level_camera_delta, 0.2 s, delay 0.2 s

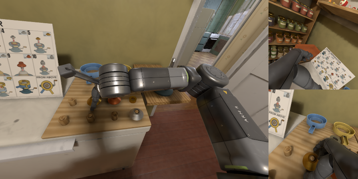R -142 298 266, -41 91 -5, -15 -2 99, 49, tips 15 3 124, 15 90 125, 6 43 74, -10 40 66, -22 39 59. L -364 -95 -97, 6 46 88, 100 1 -8, 96, tips 15 12 123, 21 -106 124, 4 -106 125, -13 -107 122, -28 -104 102. Base. Head -20 24. Camera 328, 7 64 76, 99 -10 0

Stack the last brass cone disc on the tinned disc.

R500500500500500500481t500514500i500487500m500500500r500500500l500500500 L500500500 B500500500
